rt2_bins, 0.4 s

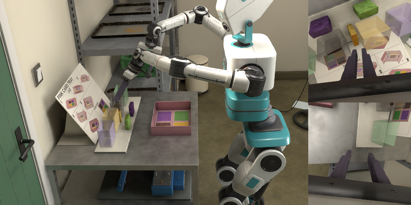R 573 -270 171, 29 2 -96, 95 -6 29, 46. L 685 -5 146, 54 18 -82, 8 96 26, 13. Base. Camera 279 1680 1003, 11 -88 -46, -99 -9 -7

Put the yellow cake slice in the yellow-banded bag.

0 128 128 128 128 128 128 163 135 129 99 128 128 135 229 128 128 128
